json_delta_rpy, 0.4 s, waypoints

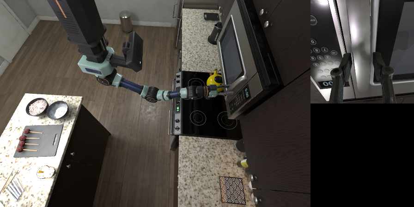R 822 61 1490, 96 25 14, -25 97 0, 39. Base. Camera 500 -544 2277, -12 44 -89, 97 26 0

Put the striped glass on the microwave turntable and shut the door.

{"arm": {"position": {"x": 4.9, "y": 0.9, "z": 0.0}, "rotation": {"roll": 0.0, "pitch": 0.0, "yaw": -0.5}, "grip": 0.00}}
